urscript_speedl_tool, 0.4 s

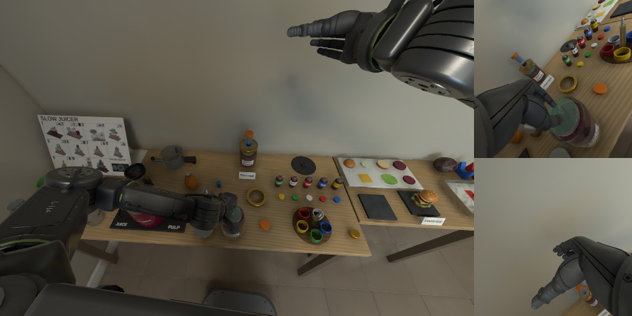R 118 77 357, -78 17 61, 63 11 77, 81, tips 13 -10 103, 18 89 104, 3 90 105, -11 90 102, -24 88 86. L -18 587 262, 6 100 -3, -39 0 -92, 7, tips 13 -26 104, 13 -54 105, 5 -38 52, -9 -36 47, -18 -35 43. Camera 748, 0 75 66, 100 0 0

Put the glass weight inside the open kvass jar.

speedl(in_tool([0.000, 0.000, 0.000, 0.00, 0.00, 0.00]), a=5) # right
rq_move(0) # right
set_thumb([0.000, 0.000, 0.000]) # right
set_index([0.000, 0.000, 0.000]) # right
set_middle([0.000, 0.000, 0.000]) # right
set_ring([0.000, 0.000, 0.000]) # right
set_little([0.000, 0.000, 0.000]) # right
speedl(in_tool([-0.001, -0.001, 0.023, 0.00, 0.00, 0.00]), a=5) # left
rq_move(255) # left
set_thumb([0.000, 0.000, 0.000]) # left
set_index([0.000, 0.000, 0.000]) # left
set_middle([0.000, 0.000, 0.000]) # left
set_ring([0.000, 0.000, 0.000]) # left
set_little([0.000, 0.000, 0.000]) # left
